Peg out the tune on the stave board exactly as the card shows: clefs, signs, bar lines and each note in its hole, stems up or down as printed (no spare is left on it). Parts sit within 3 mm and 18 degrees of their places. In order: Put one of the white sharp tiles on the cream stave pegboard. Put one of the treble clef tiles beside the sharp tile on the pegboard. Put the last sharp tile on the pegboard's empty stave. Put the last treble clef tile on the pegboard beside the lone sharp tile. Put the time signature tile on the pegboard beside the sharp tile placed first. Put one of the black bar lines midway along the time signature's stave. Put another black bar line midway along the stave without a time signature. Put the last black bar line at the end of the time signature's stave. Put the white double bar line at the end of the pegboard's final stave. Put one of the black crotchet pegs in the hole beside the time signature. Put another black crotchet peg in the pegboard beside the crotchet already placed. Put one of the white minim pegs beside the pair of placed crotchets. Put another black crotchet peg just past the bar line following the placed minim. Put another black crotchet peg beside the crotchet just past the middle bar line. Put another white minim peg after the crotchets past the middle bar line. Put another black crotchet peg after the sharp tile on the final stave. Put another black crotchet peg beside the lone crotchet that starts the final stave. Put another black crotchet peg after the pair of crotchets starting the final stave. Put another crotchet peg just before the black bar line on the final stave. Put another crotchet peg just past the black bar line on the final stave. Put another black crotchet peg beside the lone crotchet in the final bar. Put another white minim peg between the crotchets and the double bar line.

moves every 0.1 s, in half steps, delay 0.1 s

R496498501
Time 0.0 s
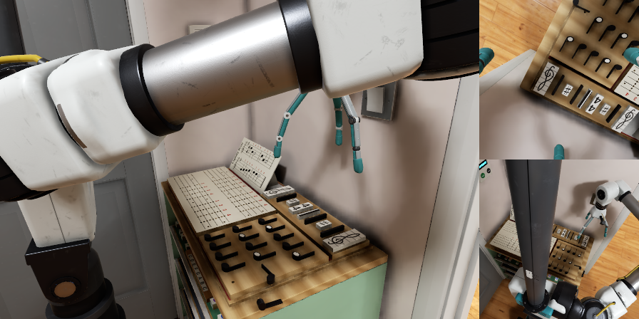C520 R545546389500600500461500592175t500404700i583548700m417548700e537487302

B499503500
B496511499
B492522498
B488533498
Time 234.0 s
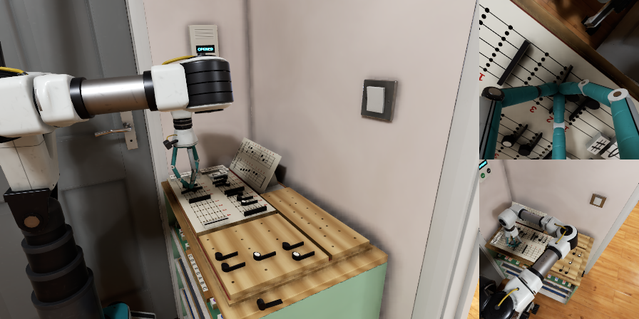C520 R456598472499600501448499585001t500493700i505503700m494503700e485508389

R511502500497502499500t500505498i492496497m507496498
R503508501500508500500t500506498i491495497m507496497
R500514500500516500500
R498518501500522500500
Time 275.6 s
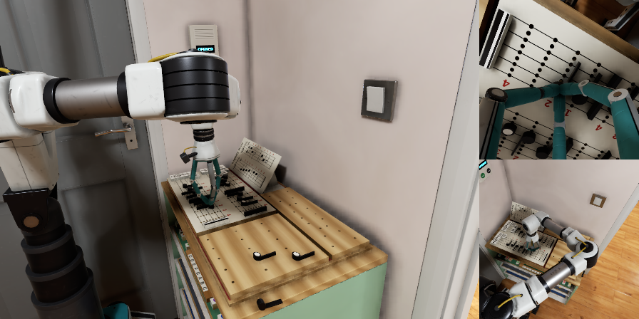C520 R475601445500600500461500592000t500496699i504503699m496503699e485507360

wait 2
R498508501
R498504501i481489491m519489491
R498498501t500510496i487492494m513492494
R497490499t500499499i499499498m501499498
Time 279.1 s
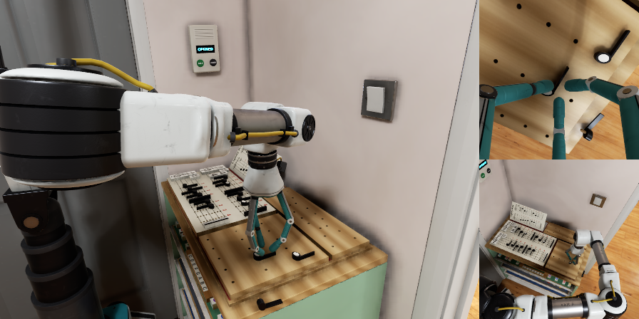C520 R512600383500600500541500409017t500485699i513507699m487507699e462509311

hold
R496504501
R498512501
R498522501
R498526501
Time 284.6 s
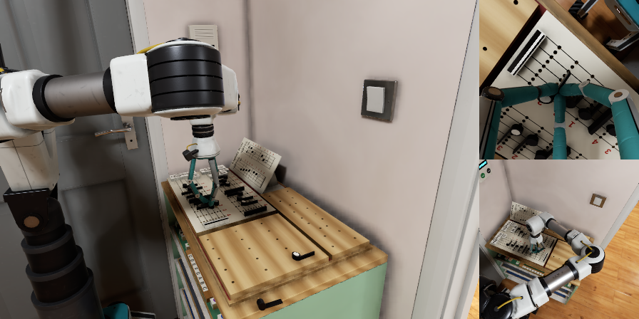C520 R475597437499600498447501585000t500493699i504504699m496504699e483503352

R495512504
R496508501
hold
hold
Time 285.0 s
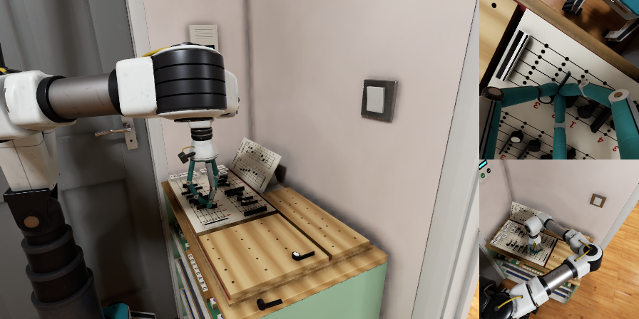C520 R474600438499600498456501590000t500493699i504504699m496504699e483505354

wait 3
R498500501
R498502501
R498504501
R498508501
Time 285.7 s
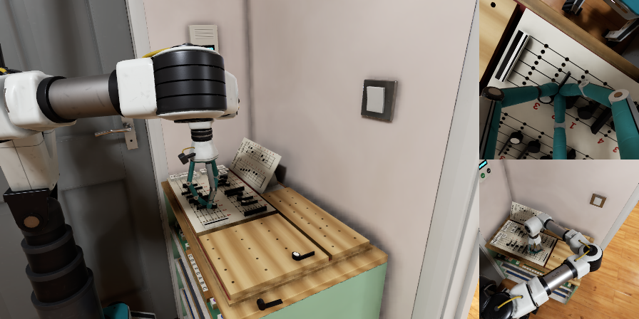C520 R474600438499600498455501589000t500493699i504504699m496504699e483505354

R498512501
R498514501
R498510501
hold
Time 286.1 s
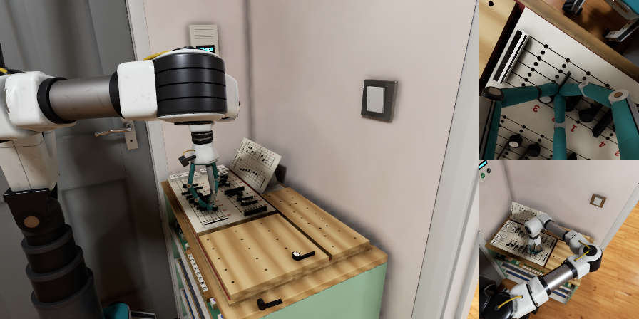C520 R474602438499600498455501589000t500493699i504504699m496504699e483506354

R500500500499502498500
R500500500
hold
hold
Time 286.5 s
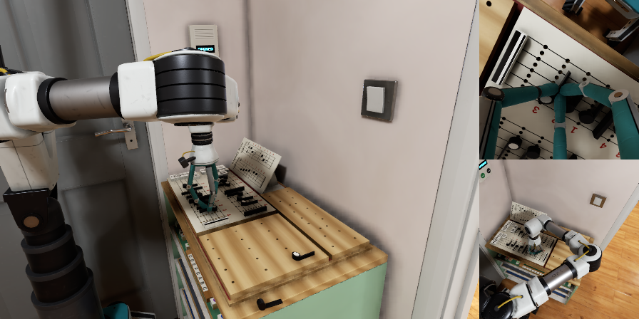C520 R474603438499600498456502590000t500493699i504504699m496504699e484506354

Rt500507497i491494496m509494496
Rt500499500i500500501m500500501
Ri501500500m499500500
Rt500498500i501500500m498500500
Rt500498500i501500499m498500499
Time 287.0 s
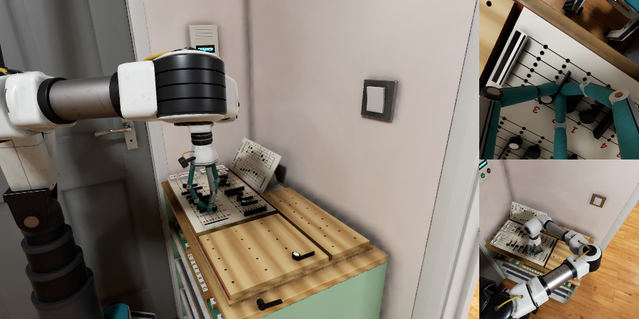C520 R474603438500600498456502590003t500492699i506505700m495505700e484506354

Rt500497500i502501500m498501500
Ri503501500m497501500
Ri503501500m497501500
Ri501500500
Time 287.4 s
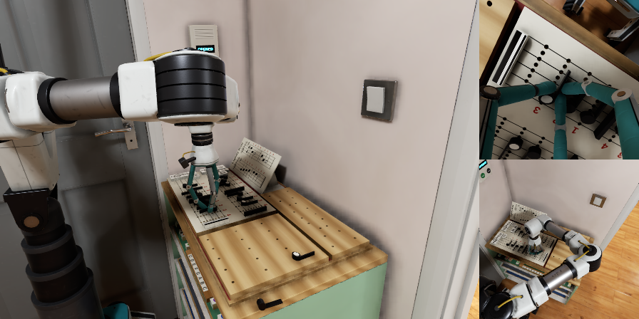C520 R474603438500600498456502590008t500489699i508506700m493506699e483506354

hold
R497492503
R497484503
R496474501i501501500
R496472501i502500500m499500500
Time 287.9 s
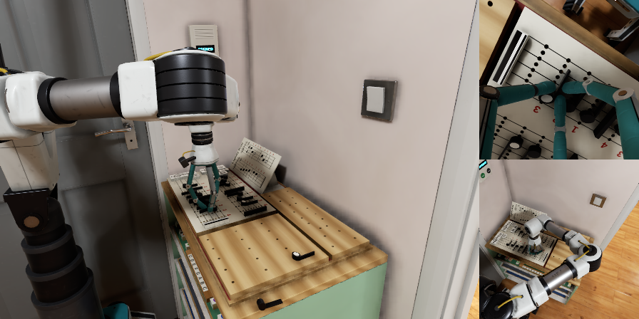C520 R474602438500600498456502590010t500488699i509506700m491507699e483506354

R502476499t500504500i496496500m502497501
R510486499502500499500i496496500
R518492496t500504500
R520496495504500499500t500504500i495497500m505497500
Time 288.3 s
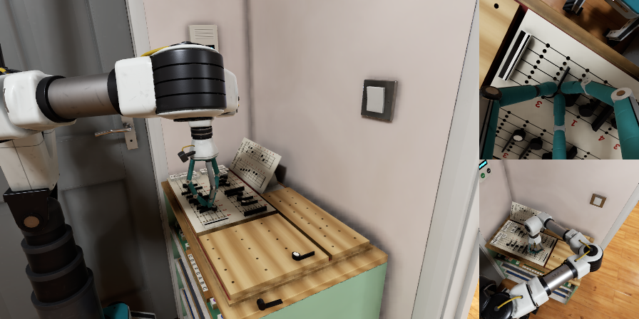C520 R475598438500600498456502590005t500491699i507504700m492505700e483504353

R518498496t500504500m505497500
R510502499t500505500i497498500
R504506501t500505498i493496497m506496497
R501512502500502500500t500506498i492495497m508496497
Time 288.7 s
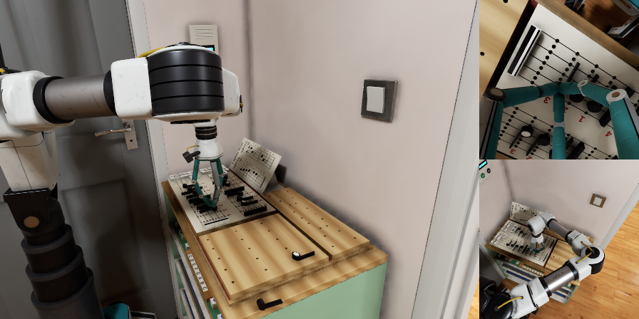C520 R478598437500600500456500590000t500494700i505503701m494503701e483505351

R500516500500504500500
R498520501500508500500i492495497
R500522500
R498522501
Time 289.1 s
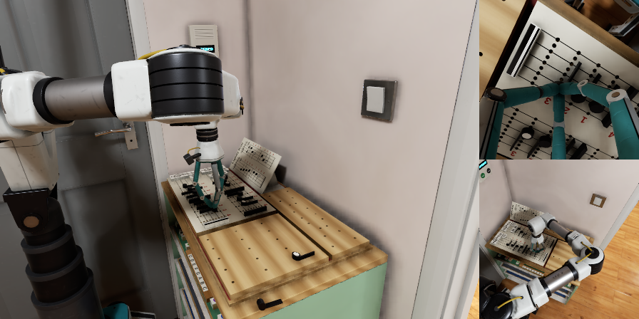C520 R478600437500600500458500591000t500494700i505503700m495503700e483506351

R498518501500502500500
hold
Rt500511496i486492494m514493494
Rt500516493i479489490m520489490
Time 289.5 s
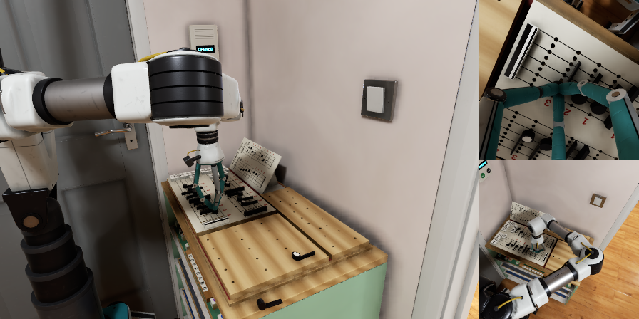C520 R478601437500600500460500591000t500494700i504502700m495502700e483507351

Rt500517493i478488490m521488490
hold
R497510499
R497502499
R497490499t500516494i479489491m520489491
R497466499t500510496i486492494m514493494
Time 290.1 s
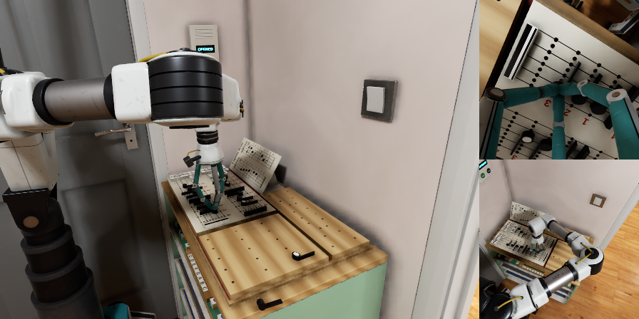C520 R478601437500600500460500592000t500495699i504502699m496502699e483507351

R496438501t500499499i499499498m502499498e495466491
R492408501t500492500i507504499m493504499
R485392501499498498500t500498501i503501500m498501500
R468380500500494500500t500494501i506504501m494504501
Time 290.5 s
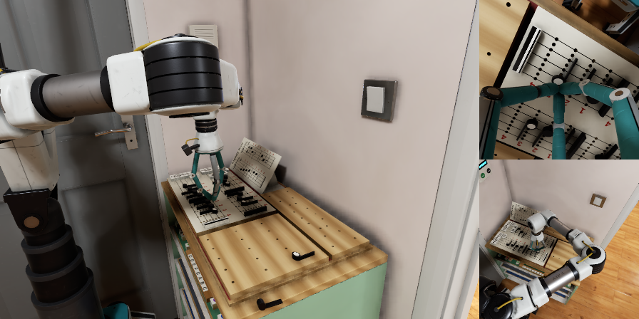C520 R478591437500600500460500592004t500491699i507504699m493504698e482502350

R449374499498488501500t500491501i508505501m492505501
R440374498498486501500t500485500i513508500m487508500
R441378499498486501500t500483500i515509500m485509500e485440494
R458392500t500483500i516509500m484509500
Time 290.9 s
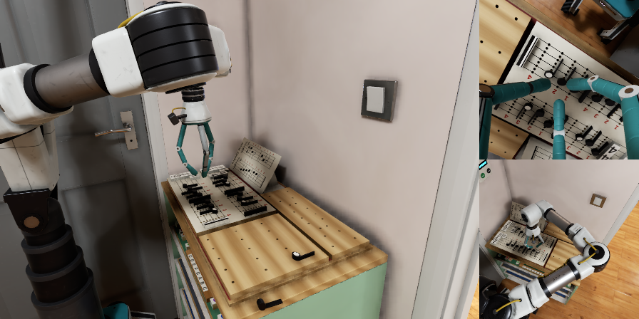C520 R471570437500600500454500589029t500478700i518510700m482510700e480493349

R475408500t500483500i515509500m485509500
R487432500500498500500t500483500i515509500m485509500
R494452500t500483500i515509500m485509500
R496472501t500483500i516509500m484509500
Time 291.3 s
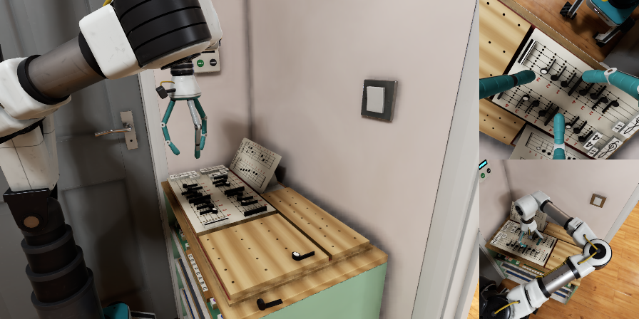C520 R466555437500600500451500587074t500456700i537522700m463522700e478484349

Rt500483500i516509500m484509500
Rt500483500i516509500m484509500
Rt500483499i515509499m485509499
Rt500483499i515509499m485508499
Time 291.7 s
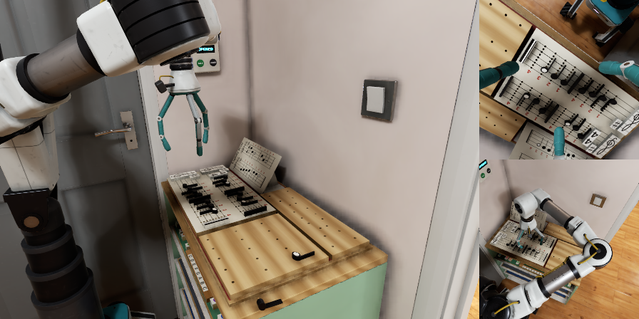C520 R466553437500600500451500587120t500434700i557533700m443533700e478483349

Rt500483500i515508500m485508500
Rt500483500i515509500m485509500
Rt500484500i514508500m486508500
R498500501
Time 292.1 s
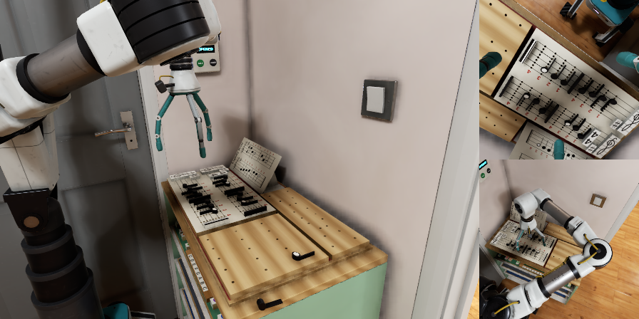C520 R466553437500600500451500587166t500411700i577545700m423545699e478483349

hold
hold
hold
hold
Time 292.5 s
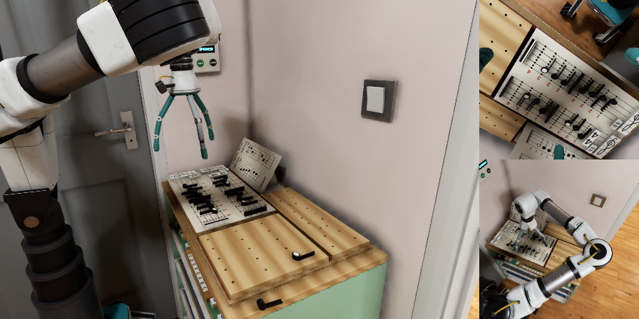C520 R466553436500600500451500587175t500403699i584549700m417548699e478483349

hold
hold
hold
hold
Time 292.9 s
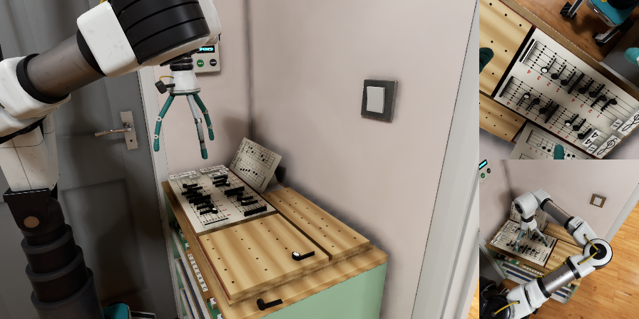C520 R466553436500600500451500587175t500403699i584549700m417548699e478483349

done
